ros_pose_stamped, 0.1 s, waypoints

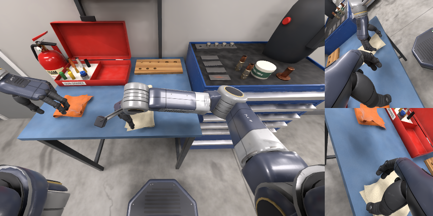R 384 155 897, -5 -1 -100, 74 67 -5, 65, tips 15 7 124, 23 87 125, 6 86 126, -9 41 66, -21 39 59. L 363 392 1000, 0 0 -100, -8 100 0, 65, tips 15 -7 124, 24 -86 125, 7 -87 125, -10 -41 66, -21 -39 59. Base. Head 0 52. Camera 108 2 1341, 61 0 -79, 0 -100 0
right_pose: {position: {x: 0.3837, y: 0.1552, z: 0.8972}, orientation: {x: -0.403, y: -0.915, z: 0.015, w: 0.022}}
right_gripper: {position: 0.0649}
right_thumb: {thumb_x: 0.0147, thumb_y: 0.0065, thumb_z: 0.1244}
right_index: {index_x: 0.0234, index_y: 0.0866, index_z: 0.1251}
right_middle: {middle_x: 0.0062, middle_y: 0.0863, middle_z: 0.1255}
right_ring: {ring_x: -0.0095, ring_y: 0.0407, ring_z: 0.0658}
right_little: {little_x: -0.0210, little_y: 0.0395, little_z: 0.0592}
left_pose: {position: {x: 0.3627, y: 0.3921, z: 1.0003}, orientation: {x: 0.042, y: -0.999, z: 0.001, w: 0.000}}
left_gripper: {position: 0.0650}
left_thumb: {thumb_x: 0.0148, thumb_y: -0.0066, thumb_z: 0.1243}
left_index: {index_x: 0.0235, index_y: -0.0863, index_z: 0.1255}
left_middle: {middle_x: 0.0066, middle_y: -0.0870, middle_z: 0.1250}
left_ring: {ring_x: -0.0097, ring_y: -0.0405, ring_z: 0.0663}
left_little: {little_x: -0.0212, little_y: -0.0388, little_z: 0.0594}
base: {forward: 0.0000, left: 0.0000, turn_left: 0.000}
head: {pan: -0.001, tilt: 0.907}

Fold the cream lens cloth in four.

right_pose: {position: {x: 0.3883, y: 0.1469, z: 0.8956}, orientation: {x: -0.462, y: -0.886, z: 0.024, w: 0.024}}
right_gripper: {position: 0.0651}
right_thumb: {thumb_x: 0.0148, thumb_y: 0.0064, thumb_z: 0.1244}
right_index: {index_x: 0.0234, index_y: 0.0868, index_z: 0.1251}
right_middle: {middle_x: 0.0062, middle_y: 0.0865, middle_z: 0.1256}
right_ring: {ring_x: -0.0095, ring_y: 0.0407, ring_z: 0.0652}
right_little: {little_x: -0.0206, little_y: 0.0395, little_z: 0.0583}
left_pose: {position: {x: 0.3619, y: 0.3917, z: 1.0007}, orientation: {x: 0.042, y: -0.999, z: 0.001, w: 0.000}}
left_gripper: {position: 0.0638}
left_thumb: {thumb_x: 0.0150, thumb_y: -0.0074, thumb_z: 0.1250}
left_index: {index_x: 0.0235, index_y: -0.0860, index_z: 0.1255}
left_middle: {middle_x: 0.0066, middle_y: -0.0862, middle_z: 0.1257}
left_ring: {ring_x: -0.0097, ring_y: -0.0406, ring_z: 0.0664}
left_little: {little_x: -0.0209, little_y: -0.0387, little_z: 0.0593}
base: {forward: 0.0001, left: -0.0009, turn_left: 0.000}
head: {pan: -0.005, tilt: 0.906}
